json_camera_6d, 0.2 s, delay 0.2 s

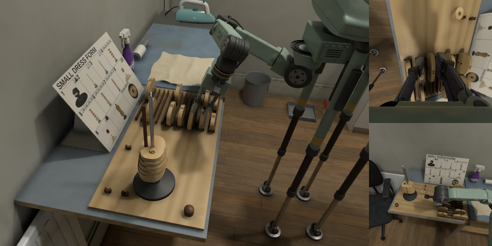R 58 -53 998, -38 70 60, -91 -39 -12, 30. Base. Camera 756, 4 -76 -65
{"arm": {"position": [0.058, -0.053, 0.998], "rotation": [-0.151, 0.595, -0.789, -0.911, -0.394, -0.123], "gripper": 0.030}, "base": [0.000, 0.000, 0.000]}

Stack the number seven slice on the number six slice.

{"arm": {"position": [0.072, -0.074, 1.053], "rotation": [-0.180, 0.609, -0.772, -0.978, -0.195, 0.075], "gripper": 0.030}, "base": [0.000, 0.000, 0.000]}
